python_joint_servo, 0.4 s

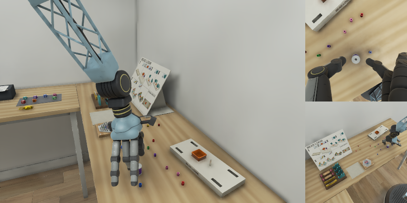R joints 42 26 29 128 127 -26 -8, 582 -198 70, 17 -20 -97, -77 -64 0, 58, tips 0 -42 176, 30 120 161, 0 40 178, -30 125 157. Torso joints 458. Base. Camera 283 -665 529, 56 73 -40, 80 -61 2
arm.servo_j([0.733, 0.453, 0.509, 2.233, 2.208, -0.445, -0.148])
arm.gripper.move(0.058)
arm.move_thumb(0.000, -0.042, 0.176)
arm.move_index(0.030, 0.120, 0.161)
arm.move_middle(0.000, 0.040, 0.178)
arm.move_ring(-0.030, 0.125, 0.157)
torso.move(0.458)
base.move(0.000, 0.000, 0.000)

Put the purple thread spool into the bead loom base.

arm.servo_j([0.703, 0.475, 0.473, 2.240, 2.157, -0.418, -0.104])
arm.gripper.move(0.048)
arm.move_thumb(0.000, -0.037, 0.176)
arm.move_index(0.030, 0.124, 0.157)
arm.move_middle(0.000, 0.035, 0.178)
arm.move_ring(-0.030, 0.125, 0.156)
